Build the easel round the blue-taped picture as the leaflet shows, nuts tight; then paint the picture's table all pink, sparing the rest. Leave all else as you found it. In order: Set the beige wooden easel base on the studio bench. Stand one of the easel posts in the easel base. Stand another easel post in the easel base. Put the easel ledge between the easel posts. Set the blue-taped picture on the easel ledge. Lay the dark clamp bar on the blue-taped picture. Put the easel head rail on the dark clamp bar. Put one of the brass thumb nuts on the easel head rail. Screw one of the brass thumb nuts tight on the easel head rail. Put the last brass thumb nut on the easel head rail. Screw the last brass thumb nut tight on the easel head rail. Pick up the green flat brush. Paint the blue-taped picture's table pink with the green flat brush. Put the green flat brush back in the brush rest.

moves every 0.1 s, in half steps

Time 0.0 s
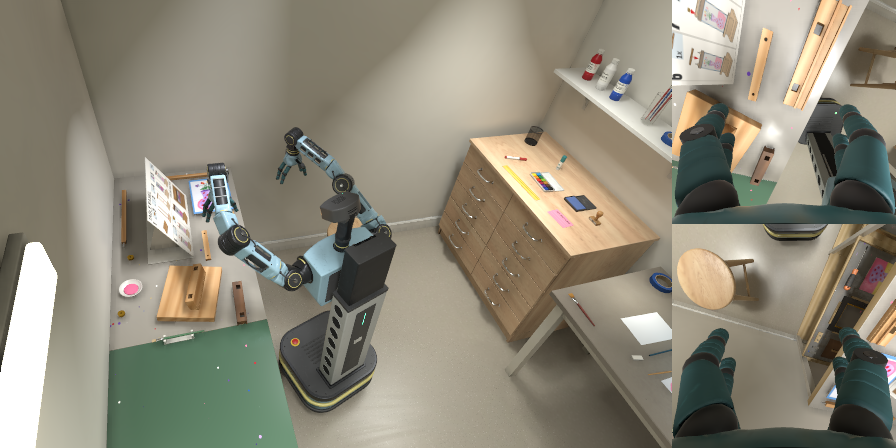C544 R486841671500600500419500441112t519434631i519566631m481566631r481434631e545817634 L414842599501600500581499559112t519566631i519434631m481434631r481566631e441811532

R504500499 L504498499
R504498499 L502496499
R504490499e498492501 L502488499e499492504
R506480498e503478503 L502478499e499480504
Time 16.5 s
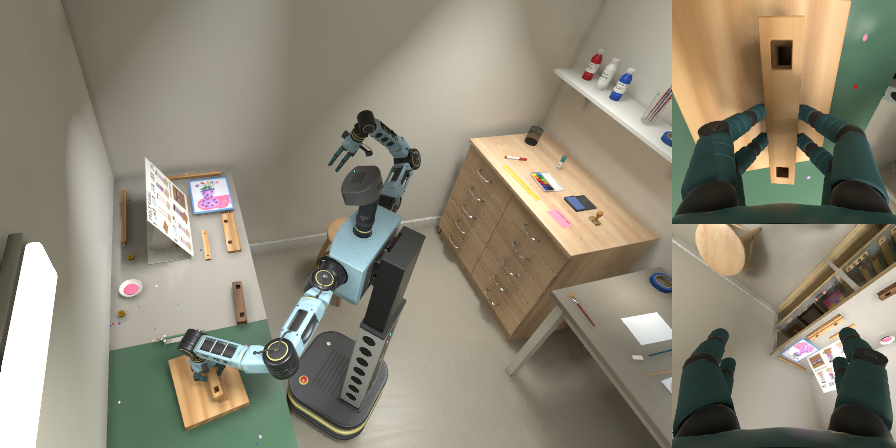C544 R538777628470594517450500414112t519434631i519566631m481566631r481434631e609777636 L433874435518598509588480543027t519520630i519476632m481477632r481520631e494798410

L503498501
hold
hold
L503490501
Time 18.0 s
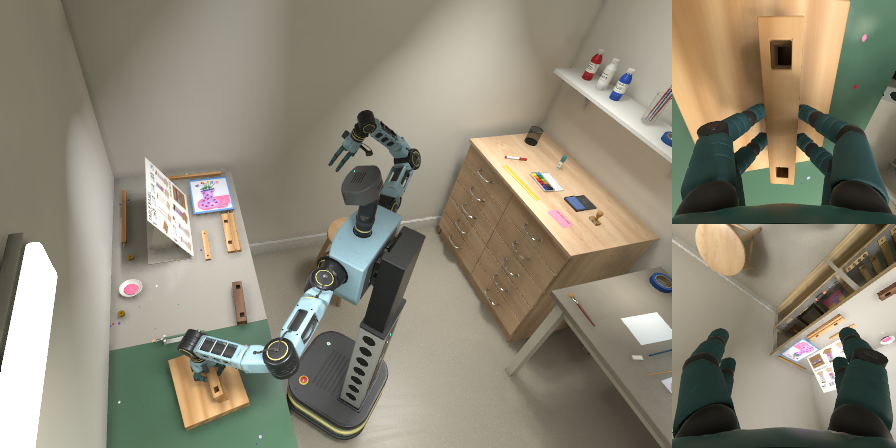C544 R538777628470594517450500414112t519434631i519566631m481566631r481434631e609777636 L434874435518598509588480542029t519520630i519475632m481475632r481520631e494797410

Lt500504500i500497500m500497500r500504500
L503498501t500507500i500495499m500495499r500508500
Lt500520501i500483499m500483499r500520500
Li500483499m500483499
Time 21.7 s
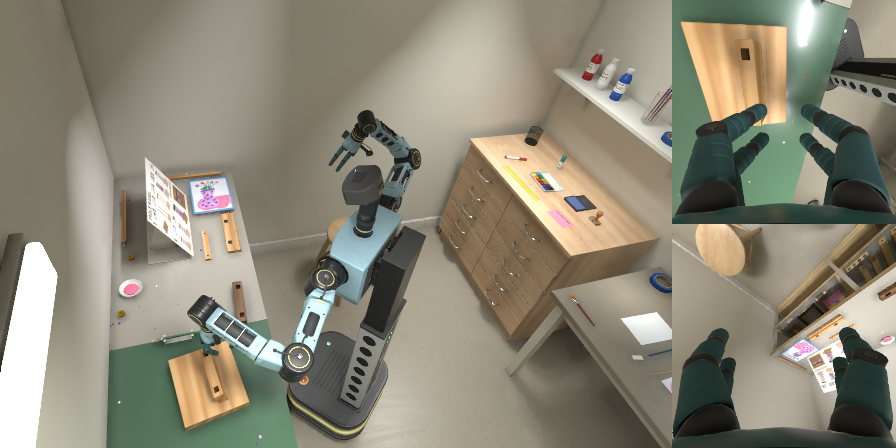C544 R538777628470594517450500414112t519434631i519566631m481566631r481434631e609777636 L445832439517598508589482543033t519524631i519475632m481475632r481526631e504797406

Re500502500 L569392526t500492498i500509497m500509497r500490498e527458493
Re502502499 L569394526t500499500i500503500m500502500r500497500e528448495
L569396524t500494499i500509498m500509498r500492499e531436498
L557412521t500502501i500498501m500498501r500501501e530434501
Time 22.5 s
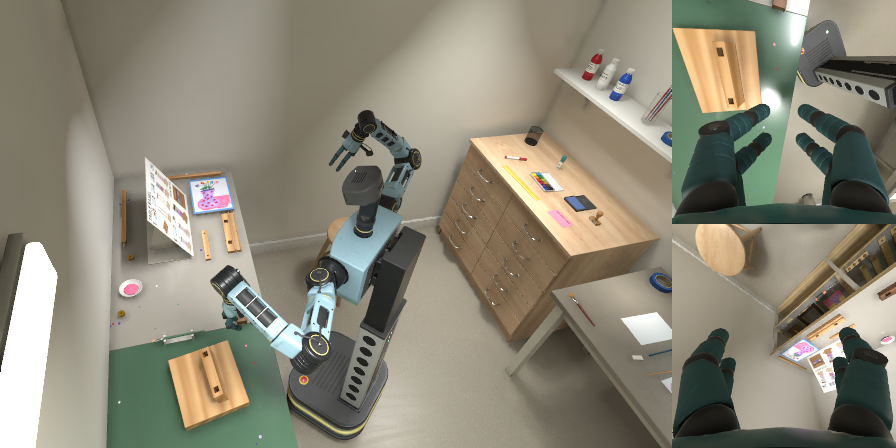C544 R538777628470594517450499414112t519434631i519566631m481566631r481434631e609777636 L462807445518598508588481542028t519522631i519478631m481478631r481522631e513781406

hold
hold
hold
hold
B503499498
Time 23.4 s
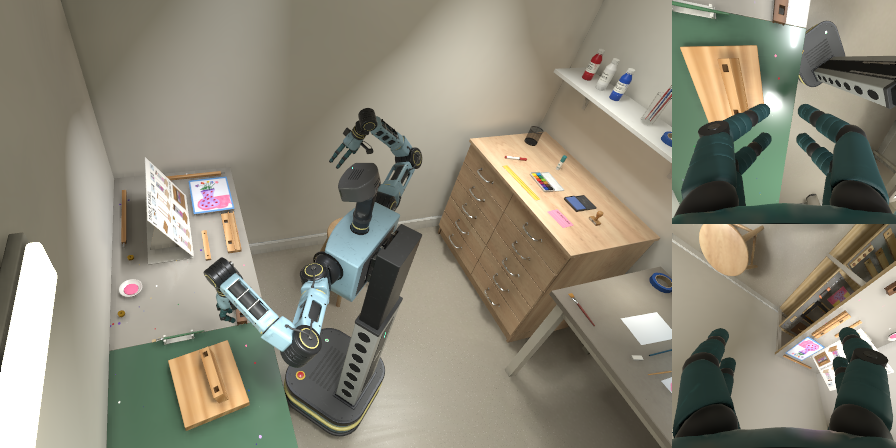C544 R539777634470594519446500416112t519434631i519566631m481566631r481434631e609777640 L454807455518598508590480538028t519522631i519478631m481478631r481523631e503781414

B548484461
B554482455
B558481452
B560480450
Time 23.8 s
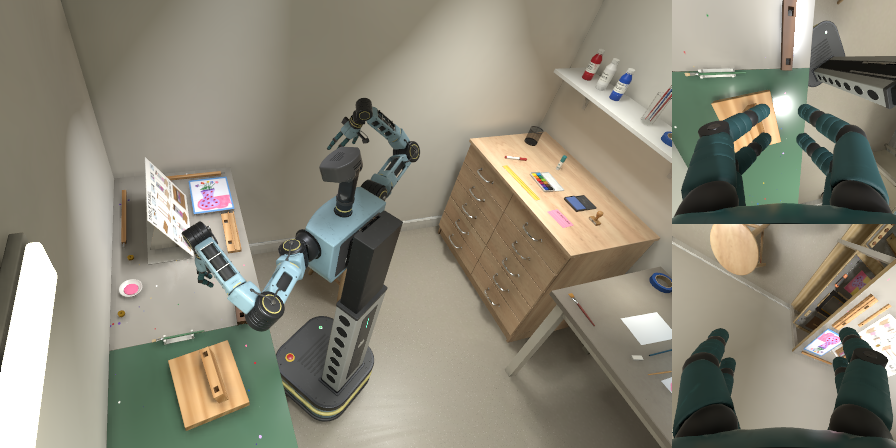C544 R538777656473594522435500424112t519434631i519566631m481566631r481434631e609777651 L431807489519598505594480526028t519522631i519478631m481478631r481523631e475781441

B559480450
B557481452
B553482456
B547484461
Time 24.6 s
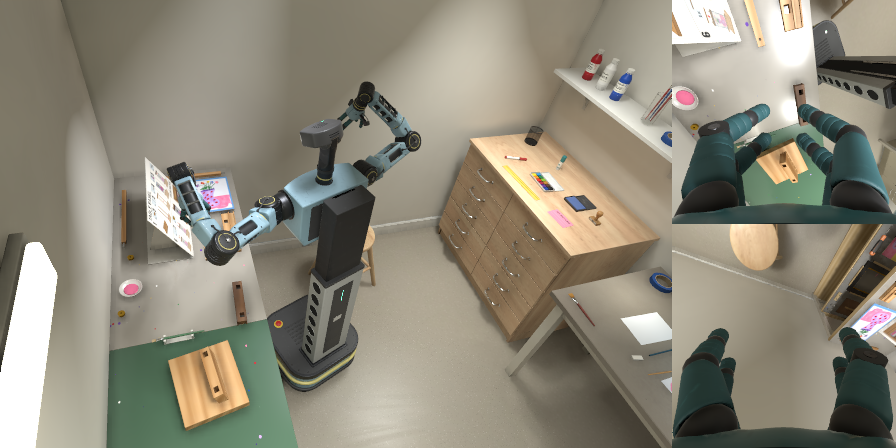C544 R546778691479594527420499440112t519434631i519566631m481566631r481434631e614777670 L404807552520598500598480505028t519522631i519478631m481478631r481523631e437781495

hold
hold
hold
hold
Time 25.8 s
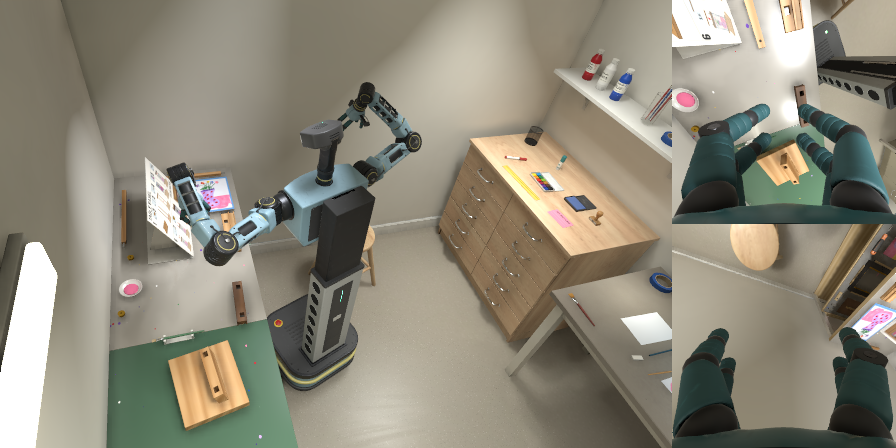C544 R546779690479594527420500440112t519434631i519566631m481566631r481434631e614779670 L404809552520598501598480505028t519522631i519478631m481478631r481523631e437782495

R502542499e500542500 L502542499e500540500
R500552500e500550500 L502552499e502546499
R502560499e502558499 L502560499e504550499
R502558499e500558500 L502558499e502552499
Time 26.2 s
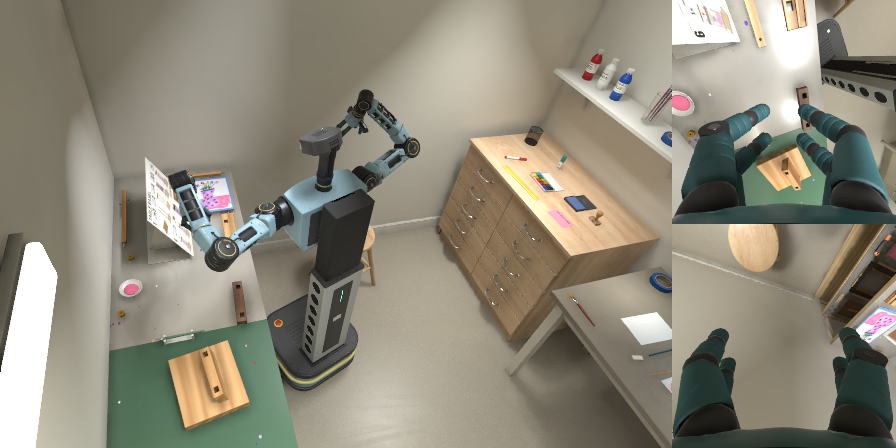C544 R546788690479594527420499440112t519434631i519566631m481566631r481434631e614787670 L404817552520598501598480505028t519522631i519478631m481478631r481523631e437790495

R502556499e500556500 L502556499e502554499
R502552499e500554500 L502552499e500554500
R501552497e500552500 L499552498e498554501
R501548497e500548500 L499548498e498552501
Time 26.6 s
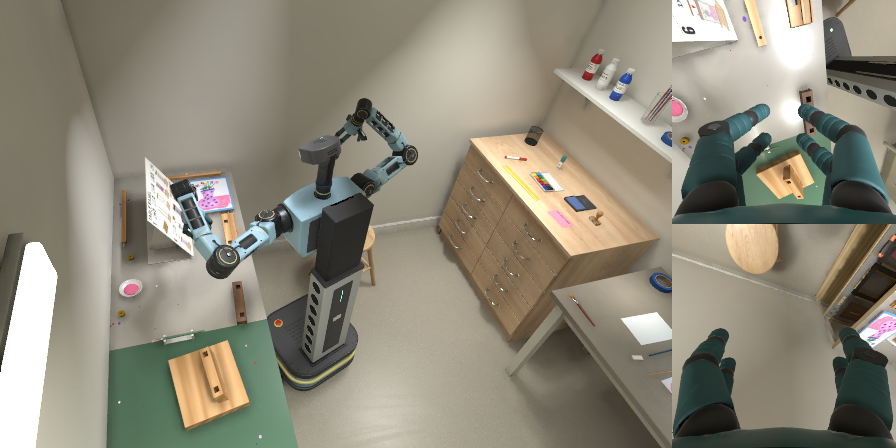C544 R546798690479594527420499440112t519434631i519566631m481566631r481434631e614797670 L404828552520598501598480505028t519522631i519478631m481478631r481523631e437800495

R501550497e500550500 L502550499e500550500
R502552499e500552500 L502550499e500550500
R502550499e500550500 L502550499e500550500
R502546499e498546501 L502546499e498548501
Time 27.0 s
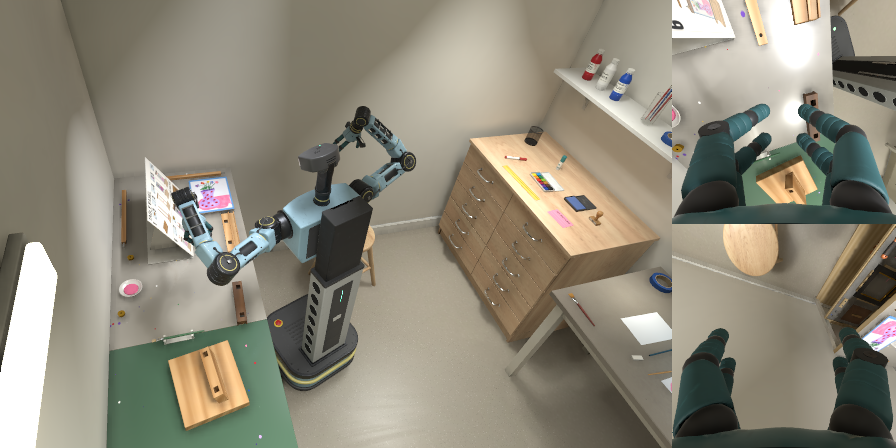C544 R546807690479594527420500440112t519434631i519566631m481566631r481434631e614807670 L404837552520598501598480505028t519522631i519478631m481478631r481523631e437809495

R500544500e498544501 L502544499e500546500
R500546500e500546500 L502546499e500548500
R502548499e500548500 L500548500e500548500
R502548499e500550500 L500548500e500548500
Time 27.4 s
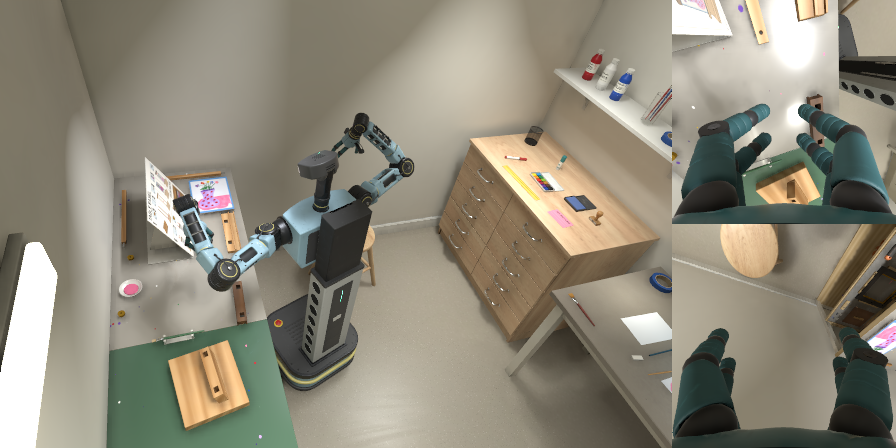C544 R546815690479594527420499440112t519434631i519566631m481566631r481434631e614815670 L404845552520598501598480505028t519522631i519478631m481478631r481523631e437817495

R502550499e500552500 L501550497e500550500
R502550499e500550500 L501550497e500552500
R501548497e500548500 L502548499e500550500
R501548497e500548500 L502546499e498548501
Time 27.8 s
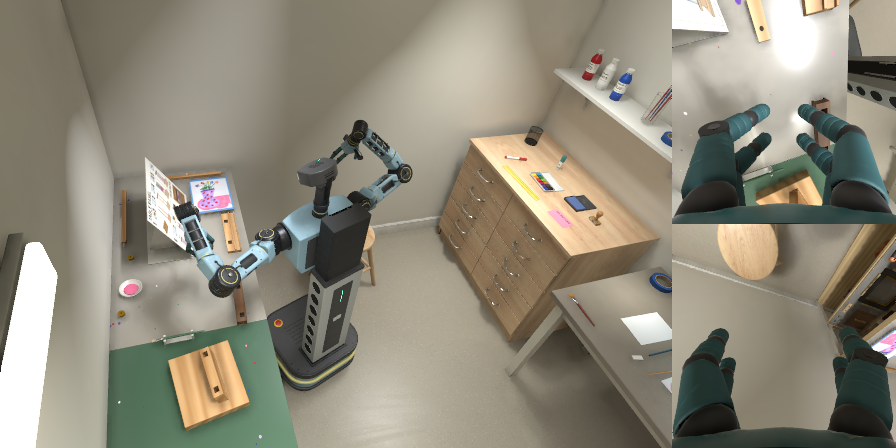C544 R546824690479594527420499440112t519434631i519566631m481566631r481434631e614824670 L404854552520598501598480505028t519522631i519478631m481478631r481523631e437826495

R502546499e500546500 L502544499e500546500
R502542499e500544500 L500542500e498546501
R502534499e497536499 L500536500e497544503
R500524500e497526499 L502524499e497536503
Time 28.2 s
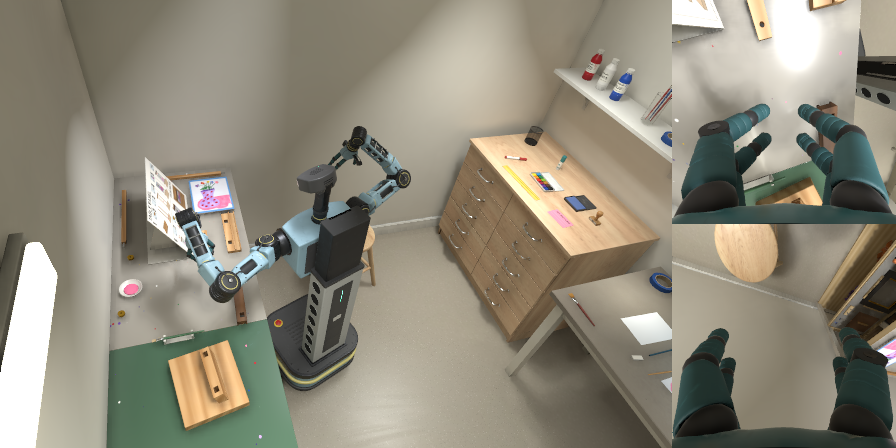C544 R546832690479594527420499440112t519434631i519566631m481566631r481434631e614832670 L404862552520598501598480505028t519522631i519478631m481478631r481523631e437834495

R500512500 L502512499e495522504
Le498508501
hold
hold
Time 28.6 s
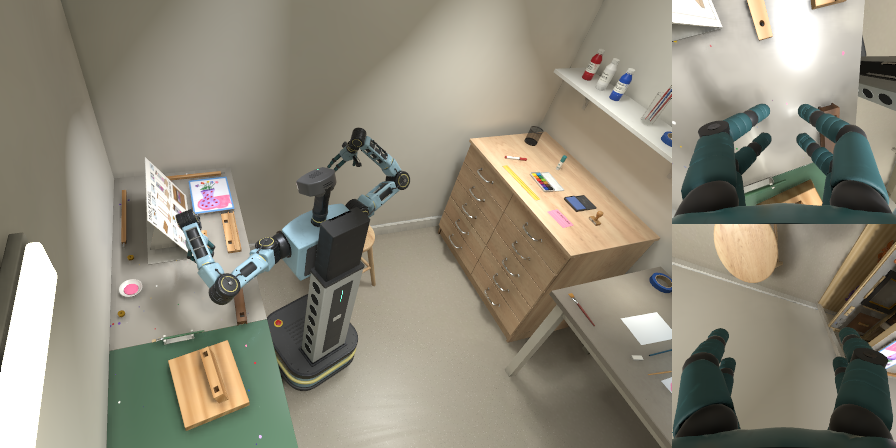C544 R546833690479594527420500440112t519434631i519566631m481566631r481434631e614833670 L404863552520598501598480505028t519522631i519478631m481478631r481523631e437837495

hold
L472508492e499484504
L439514486503500501500e497468509
L401520480508496506500e495452516
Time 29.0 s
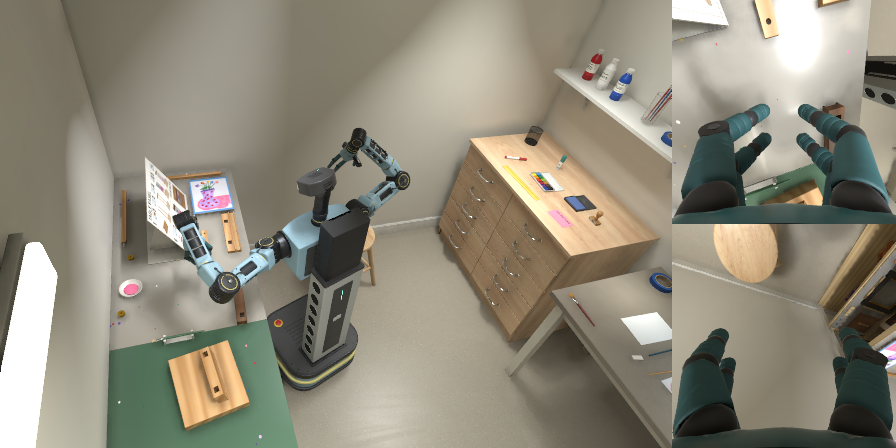C544 R546834690479594527420499440112t519434631i519566631m481566631r481434631e614833670 L400864551520598501598480505028t519522631i519478631m481478631r481523631e436835496

L377520477514492512500e492450520
L364514475521488520500e483470520
L358506479527486525500e474498517
L357496486535482531500
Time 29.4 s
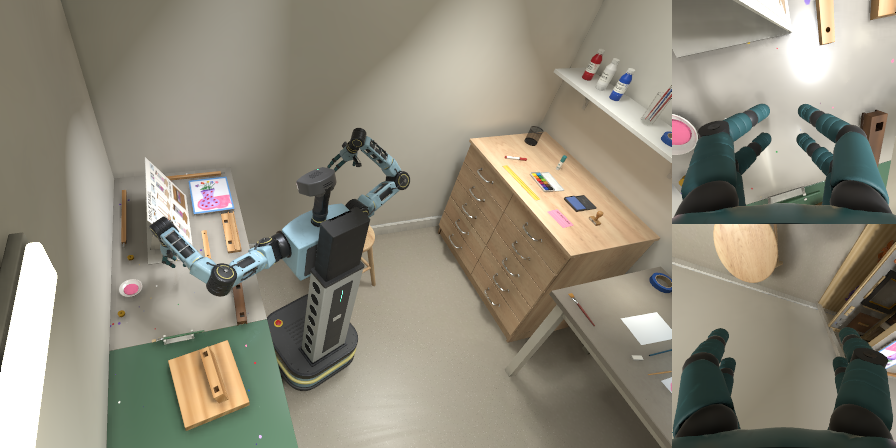C544 R546834690479594527420499440112t519434631i519566631m481566631r481434631e614833670 L377867548512598514599487509028t519522631i519477631m481478631r481523631e433829500

L358490496543480534500
L361482512548476539500
L364480528553476540500
L371480548555474539500
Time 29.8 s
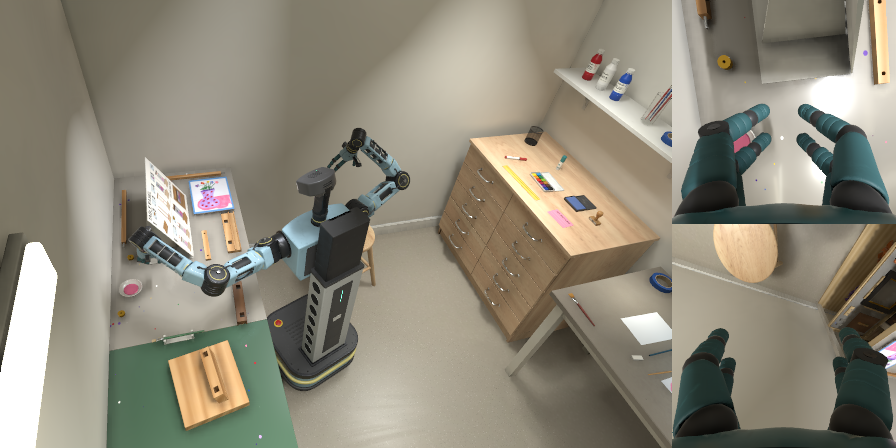C544 R546834690479594527420499440112t519434631i519566631m481566631r481434631e614833670 L351864550490591541598502521029t519522631i519477631m481478631r481523631e426835503

L379484567556476536500
L389494585553478533500
L397502599548480531500
L409514609542482526500
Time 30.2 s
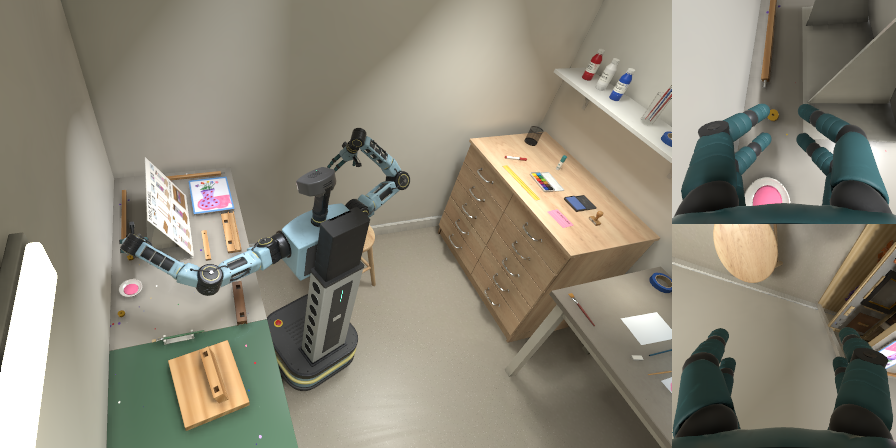C544 R546834690479594527420499440112t519434631i519566631m481566631r481434631e614833670 L330863564467570564593511535029t519522631i519477631m481478631r481523631e419841508

L418524615537486522500
L425532619529488518500
L431538617522490516500
L446536600514494510500
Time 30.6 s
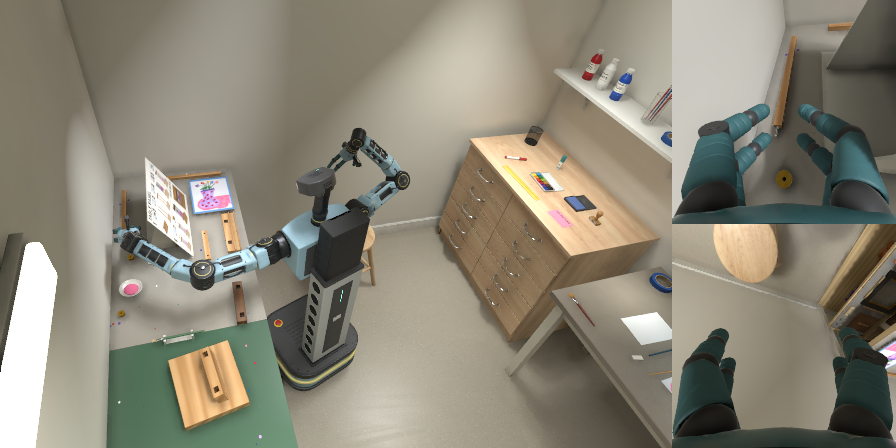C544 R546834690479594527420500440112t519434631i519566631m481566631r481434631e614833670 L315868585456553573589513544029t519522631i519477631m481478631r481523631e411848519

L463528573
L480514542
hold
hold
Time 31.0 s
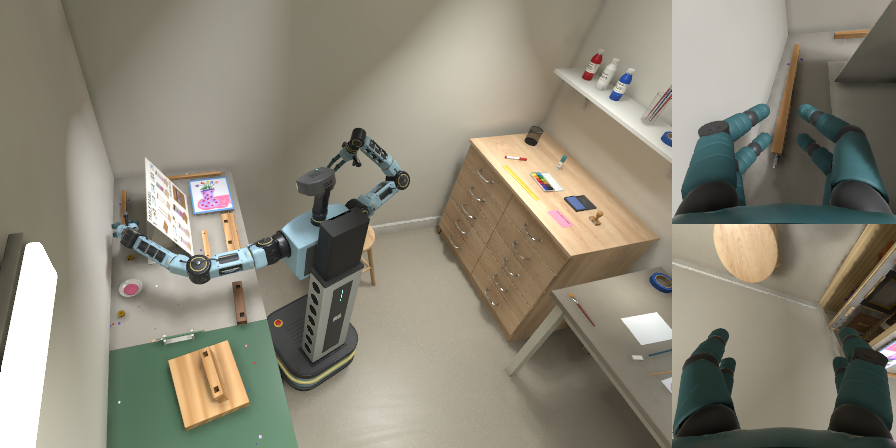C544 R546834690479594527420500440112t519434631i519566631m481566631r481434631e614833670 L310872594455550574588514545029t519522631i519477631m481478631r481523631e406851527

hold
hold
L495508504
L487520511
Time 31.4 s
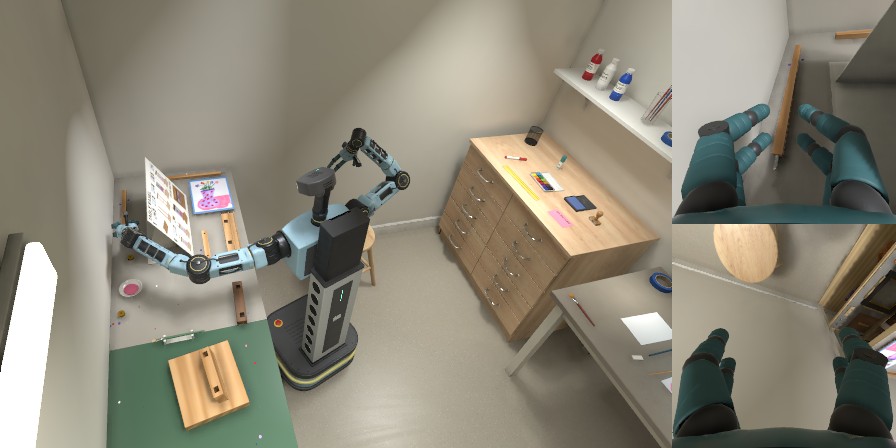C544 R546834690479594527420500440112t519434631i519566631m481566631r481434631e614833670 L309873595454550574588514545029t519522631i519477631m481478631r481523631e406852527

L479534519500498500500
L474542523
L473548521501498502500
L476550518
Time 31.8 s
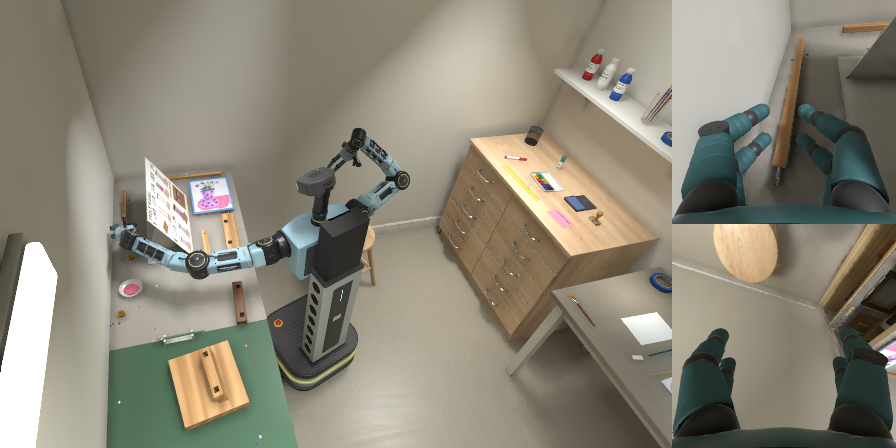C544 R546834690479594527420500440112t519434631i519566631m481566631r481434631e614833670 L305881599454549574588514546029t519522631i519477631m481478631r481523631e404855535

L484544509
L493534504500498500500
L499520498
L501508497
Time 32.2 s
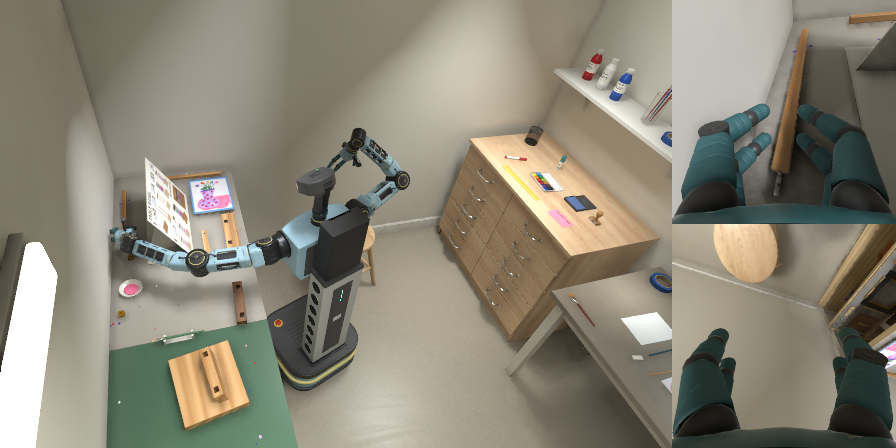C544 R546834690479594527420500440112t519434631i519566631m481566631r481434631e614833670 L303887600453549573587514547029t519522631i519477631m481478631r481523631e403858540

hold
hold
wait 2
L502500499
L502504499
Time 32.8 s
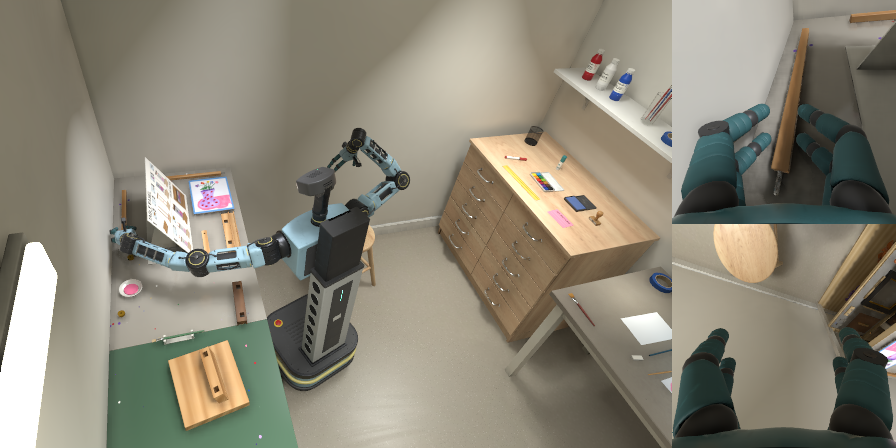C544 R546834690479594527420500440112t519434631i519566631m481566631r481434631e614833670 L303887600453549573587514547029t519522631i519477631m481478631r481523631e403858540

L503506501
L503504501
L503504501
L504504499
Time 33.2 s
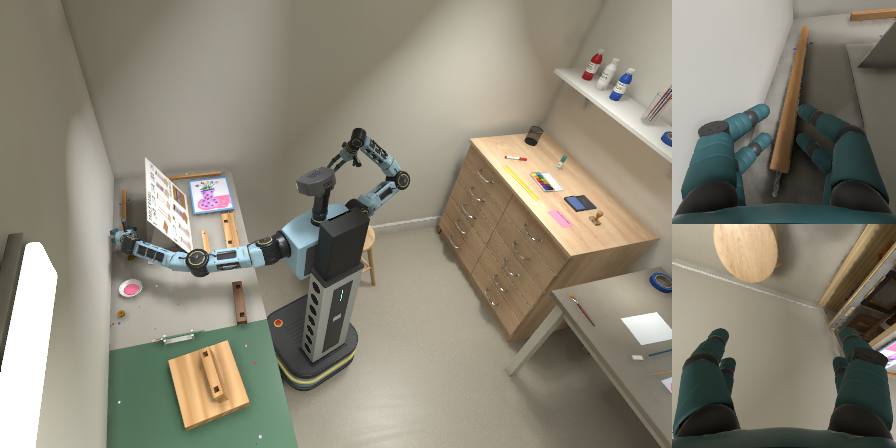C544 R546834690479594527420500440112t519434631i519566631m481566631r481434631e614833670 L303888600453549573587514547029t519522631i519477631m481478631r481523631e403858540

L504506499
hold
L502504499
L502504499500502500500
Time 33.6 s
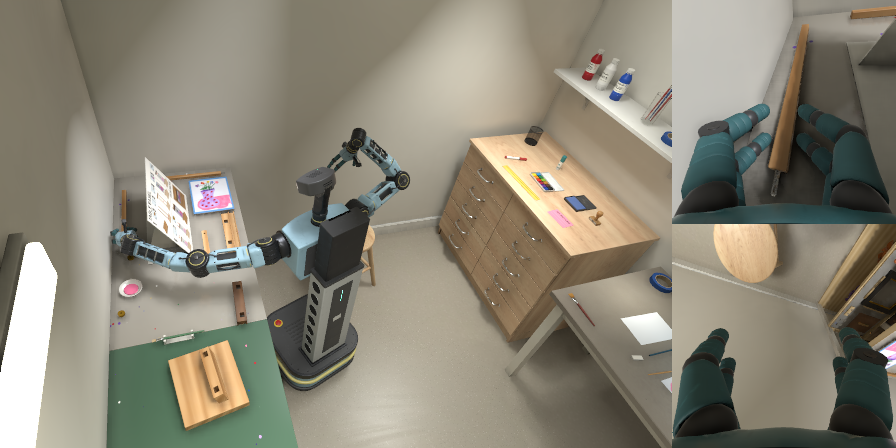C544 R546834690479594527420500440112t519434631i519566631m481566631r481434631e614833670 L303889600453549573587514547029t519522631i519477631m481478631r481523631e403859540

L502506499
L502508499
L502498499
Lr500501501
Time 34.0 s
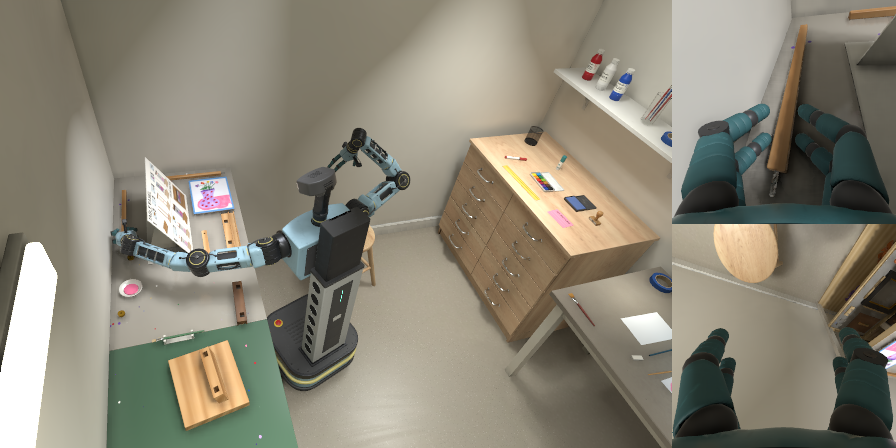C544 R546834690479594527420499440112t519434631i519566631m481566631r481434631e614833670 L303889600454549574588514546029t519522631i519477631m481478631r481521630e403859541

L499498498r500502501
hold
hold
hold
L503500497t500494500i500505500m500505500r500495500
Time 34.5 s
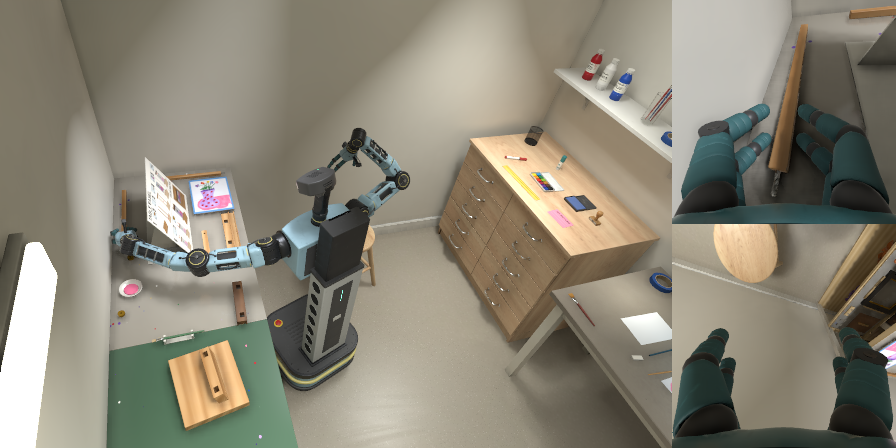C544 R546834690479594527420500440112t519434631i519566631m481566631r481434631e614833670 L303889600454549574588514546029t519522631i519477631m481478631r481522631e403859541

L503498497498498501500
Lt500494500i500505500m500506500r500495500
Lt500494500i500505500m500506500r500495500
Lt500494500i500505500m500506500r500495500
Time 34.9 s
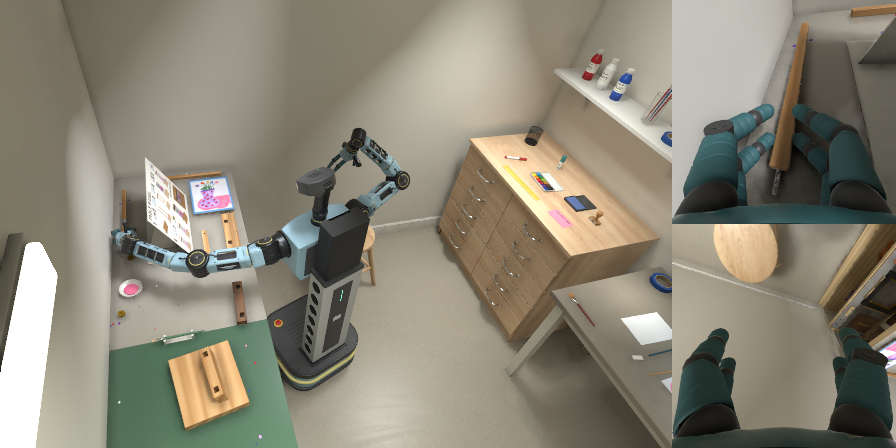C544 R546834690479594527420500440112t519434631i519566631m481566631r481434631e614833670 L303889600453550573587514547016t519515631i519483631m481483631r481518631e403859540

Lt500495500i500505500m500501500r500499500
Li500505500
Lt500496498i500505498m500508497r500493497
Lt500488494i500517491m500522490r500479491
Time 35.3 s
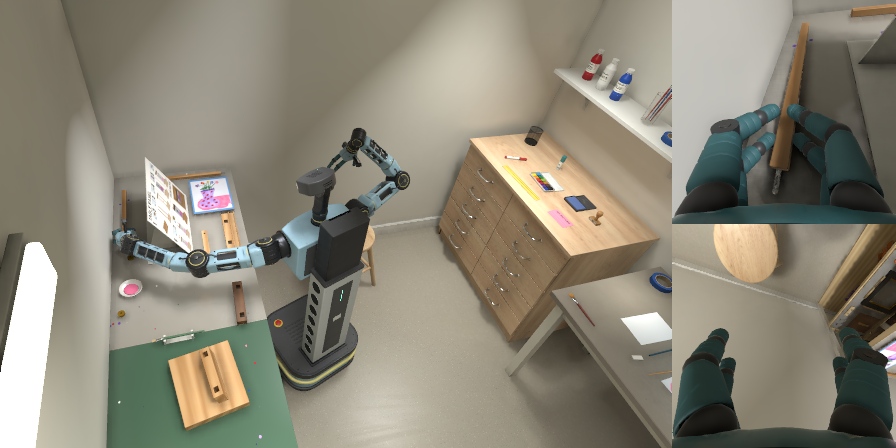C544 R546834690479594527420500440112t519434631i519566631m481566631r481434631e614833670 L303889600453550573587514547005t519510631i519488631m481483632r481517631e403859540

Lt500480488i500529482m500535480r500466481
Lt500478485i500533475m500541471r500459472
Lt500484491i500524484m500535479r500465480
Lt500492495i500515491m500527486r500474487
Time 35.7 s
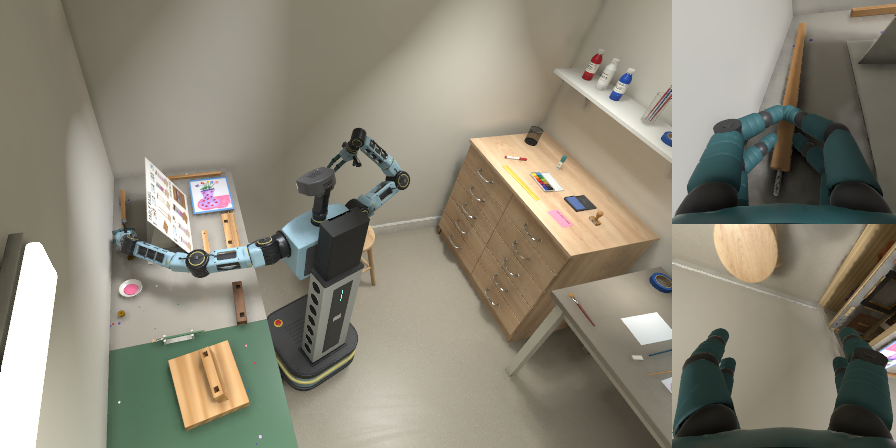C544 R546834690479594527420500440112t519434631i519566631m481566631r481434631e614833670 L303889600453550573587514547000t519504628i519494628m481486631r481516631e403859540

Lt500498499i500506497m500518493r500482493
Lt500505502i500496501m500508498r500492498
Lt500506502i500493502m500506498r500494498
Lm500506498r500494498
Lt500498498i500503498m500513494r500487495
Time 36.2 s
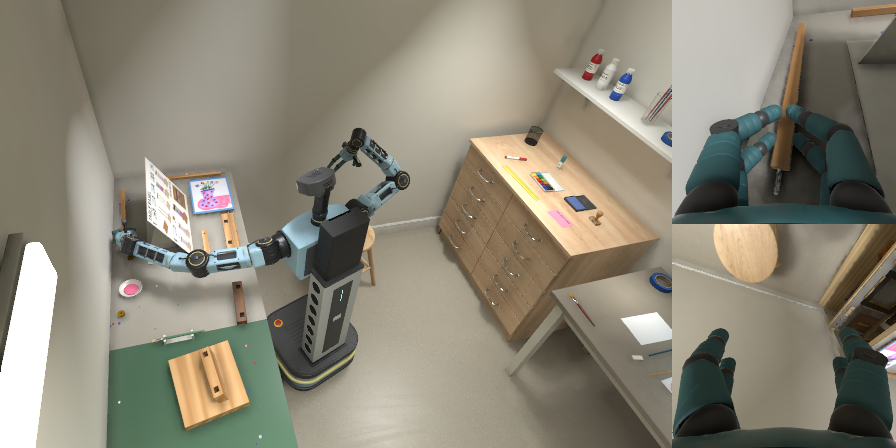C544 R546834690479594527420500440112t519434631i519566631m481566631r481434631e614833670 L303889600453550573587514547005t519510630i519489629m481484632r481517631e403859540

Lt500485492i500521488m500529484r500471485
Lt500476485i500533476m500541472r500459473
Lm500541472r500459472
Lt500487492i500521486m500534479r500465479
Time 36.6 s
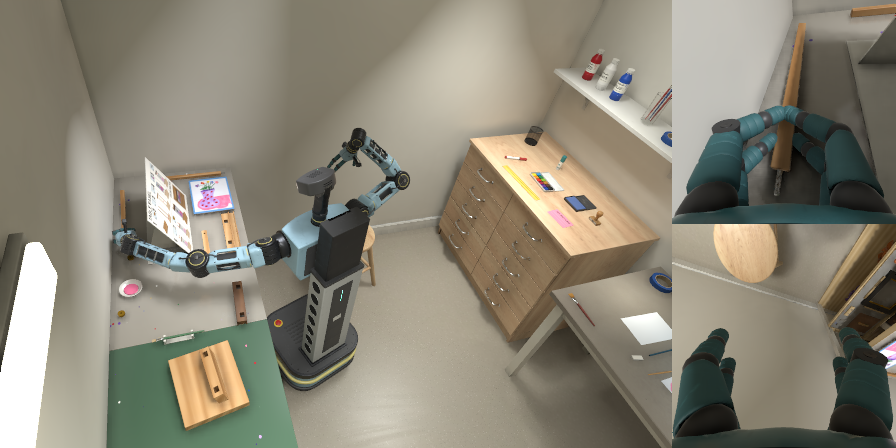C544 R546834690479594527420500440112t519434631i519566631m481566631r481434631e614833670 L303889600453550573587514546000t519505627i519495626m481486631r481516631e403859540

Lt500493496i500512492m500526486r500473486
Lt500499499i500503498m500518492r500482492
Lt500505502i500494502m500508497r500492497
Lt500507503i500491503m500505498r500494498
hold
